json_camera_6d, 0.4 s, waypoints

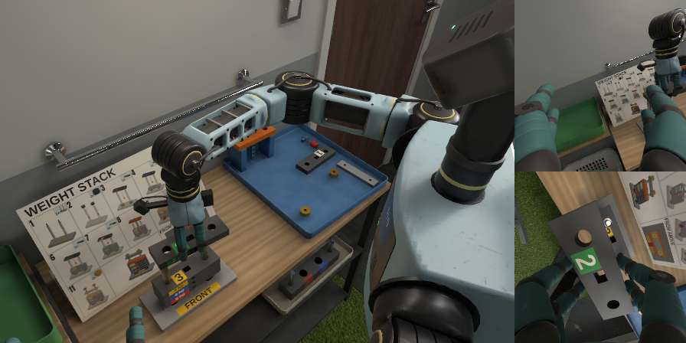R -138 138 793, -3 75 66, -27 -64 72, 49, tips 19 -39 131, 19 26 131, -19 41 131, -19 -25 131. L -209 200 453, -51 -52 68, 82 -5 58, 112, tips 19 66 131, 19 -66 131, -19 -66 131, -19 66 131. Base. Camera 871, 3 -75 -66
{"right": {"position": [-0.138, 0.138, 0.793], "rotation": [-0.963, 0.156, -0.218, -0.267, -0.640, 0.721], "gripper": 0.049, "thumb": [0.019, -0.039, 0.131], "index": [0.019, 0.026, 0.131], "middle": [-0.019, 0.041, 0.131], "ring": [-0.019, -0.025, 0.131]}, "left": {"position": [-0.209, 0.200, 0.453], "rotation": [0.264, -0.851, -0.454, 0.816, -0.054, 0.576], "gripper": 0.112, "thumb": [0.019, 0.066, 0.131], "index": [0.019, -0.066, 0.131], "middle": [-0.019, -0.066, 0.131], "ring": [-0.019, 0.066, 0.131]}, "base": [0.000, 0.000, 0.000]}

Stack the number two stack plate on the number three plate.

{"right": {"position": [-0.151, 0.128, 0.804], "rotation": [-0.950, 0.186, -0.250, -0.310, -0.632, 0.710], "gripper": 0.035, "thumb": [0.018, -0.014, 0.126], "index": [0.018, -0.014, 0.110], "middle": [-0.020, 0.001, 0.120], "ring": [-0.019, 0.014, 0.110]}, "left": {"position": [-0.208, 0.200, 0.452], "rotation": [0.266, -0.851, -0.453, 0.815, -0.052, 0.577], "gripper": 0.112, "thumb": [0.019, 0.066, 0.131], "index": [0.019, -0.066, 0.131], "middle": [-0.019, -0.066, 0.131], "ring": [-0.019, 0.066, 0.131]}, "base": [0.000, 0.000, 0.000]}
